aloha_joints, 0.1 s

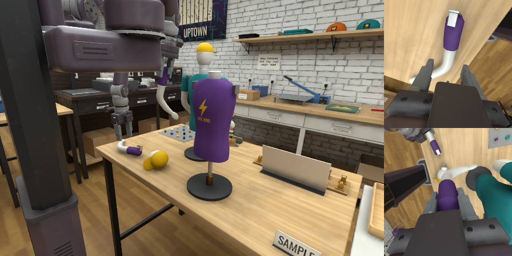R joints -40 24 32 86 14 39 -64, 349 100 394, -11 10 -99, 99 7 -11, 39. L joints 30 54 69 76 -2 -20 -100, 229 284 91, 2 0 -100, -95 -31 -2, 59. Torso joints 983. Base. Camera -197 -635 441, 67 68 -30, 72 -70 2
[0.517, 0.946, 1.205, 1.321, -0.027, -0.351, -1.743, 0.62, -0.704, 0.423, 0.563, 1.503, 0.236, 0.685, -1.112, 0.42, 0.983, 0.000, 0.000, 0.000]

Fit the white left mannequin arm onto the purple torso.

[0.520, 0.995, 1.184, 1.282, -0.007, -0.311, -1.782, 0.62, -0.631, 0.349, 0.580, 1.612, 0.233, 0.681, -0.813, 0.31, 0.983, 0.000, 0.000, 0.000]
